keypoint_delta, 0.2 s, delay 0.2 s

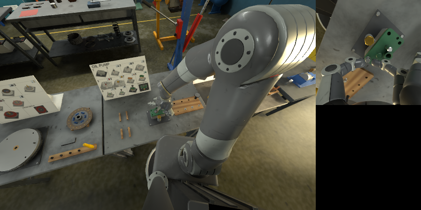R 44 708 356, 0 100 0, -76 -1 65, 15, tips 0 -20 158, 30 125 157, 0 18 160, -30 122 160. Base. Head 8 60. Camera 791, 0 87 50, 100 0 0

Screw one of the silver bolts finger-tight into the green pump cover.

R500500500499500506500500493t500502500i500499500m500499500r500504496 B500500500 E500500
